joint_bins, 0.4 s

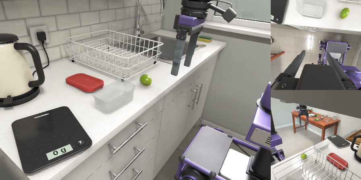R joints -58 8 -9 99 -1 71 49, 309 332 199, 5 0 -100, 0 -100 0, 74. Torso joints 91. Camera 121 823 405, 50 -71 -50, -80 -59 5

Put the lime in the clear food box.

155 138 115 133 131 109 87 236 128
